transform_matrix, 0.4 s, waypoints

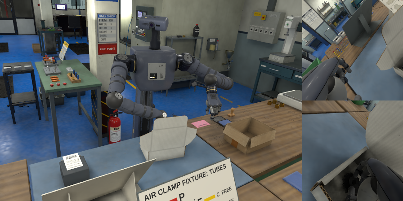R 450 6 7, -1 0 -100, 94 34 -1, 13, tips 16 28 106, 17 66 107, 6 45 63, -11 43 56, -22 42 51. L 496 198 243, 8 -2 -100, -97 25 -8, 40, tips 15 -9 116, 15 -84 116, 6 -43 74, -10 -40 66, -22 -39 59. Base. Camera 1481 -534 851, -85 32 -41, 32 94 6
right matrix: -0.341 0.940 -0.010 0.450 0.940 0.341 0.001 0.006 0.004 -0.009 -1.000 0.007; gripper: 0.013; thumb: 0.016 0.028 0.106; index: 0.017 0.066 0.107; middle: 0.006 0.045 0.063; ring: -0.011 0.043 0.056; little: -0.022 0.042 0.051
left matrix: -0.247 -0.966 0.080 0.496 -0.969 0.246 -0.021 0.198 0.000 -0.082 -0.997 0.243; gripper: 0.040; thumb: 0.015 -0.009 0.116; index: 0.015 -0.084 0.116; middle: 0.006 -0.043 0.074; ring: -0.010 -0.040 0.066; little: -0.022 -0.039 0.059
base: 0.000 0.000 0.000

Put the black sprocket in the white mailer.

right matrix: -0.341 0.940 -0.009 0.450 0.940 0.341 0.000 0.007 0.003 -0.008 -1.000 0.007; gripper: 0.020; thumb: 0.015 0.023 0.106; index: 0.017 0.071 0.107; middle: 0.006 0.045 0.064
left matrix: -0.247 -0.966 0.080 0.496 -0.969 0.246 -0.021 0.198 0.001 -0.083 -0.997 0.244; gripper: 0.039; thumb: 0.015 -0.010 0.115; middle: 0.006 -0.044 0.075; little: -0.021 -0.039 0.059
